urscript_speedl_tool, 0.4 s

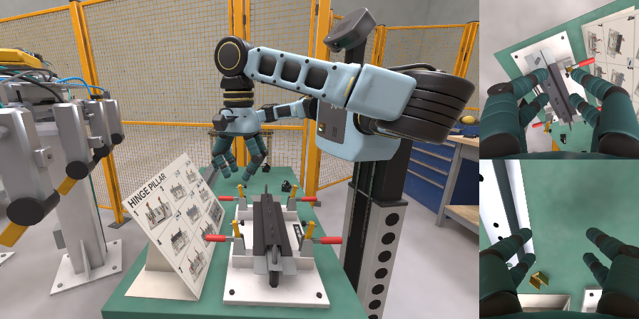R -88 379 1097, 0 100 0, 100 0 -7, 65, tips 19 -40 131, 19 41 131, -19 41 131, -19 -41 131. L -2 159 445, 0 100 0, -91 0 42, 26, tips 19 22 131, 19 -21 131, -19 -21 131, -19 21 131. Base. Camera 487, -1 29 96, 100 2 0

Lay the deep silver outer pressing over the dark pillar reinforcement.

speedl(in_tool([0.001, 0.000, 0.000, 0.00, 0.00, 0.00]), a=5) # right
rq_move(108) # right
set_thumb([0.000, 0.000, 0.000]) # right
set_index([0.000, 0.000, 0.000]) # right
set_middle([0.000, 0.000, 0.000]) # right
set_ring([0.000, 0.000, 0.000]) # right
speedl(in_tool([-0.001, 0.000, -0.001, 0.00, 0.00, 0.00]), a=5) # left
rq_move(194) # left
set_thumb([0.000, 0.000, 0.000]) # left
set_index([0.000, 0.000, 0.000]) # left
set_middle([0.000, 0.000, 0.000]) # left
set_ring([0.000, 0.000, 0.000]) # left
set_base([0.139, -0.025, 0.003])
